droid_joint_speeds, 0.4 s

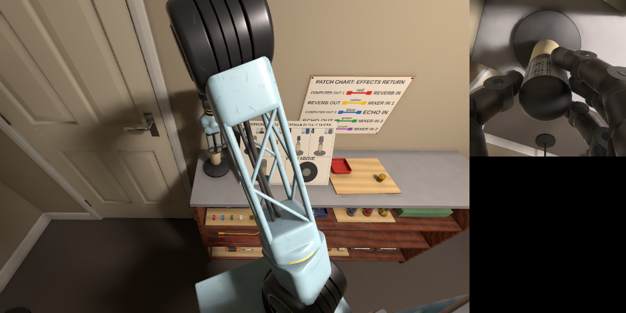R joints -25 27 -28 106 16 50 166, 685 31 1002, 1 0 -100, -100 -6 -1, 48, tips 0 -38 176, 30 11 178, 0 33 178, -30 17 178. Torso joints 471. Camera 16 176 1624, 65 -24 -72, -34 -94 0

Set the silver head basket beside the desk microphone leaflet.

[0.17, -0.04, 0.23, 0.00, -0.14, -0.02, -0.81, 0.79, 0.000, 0.007, -0.003, 0.000, -0.003, -0.003, 0.000, -0.004, -0.003, 0.000, -0.006, -0.002, 0.000]
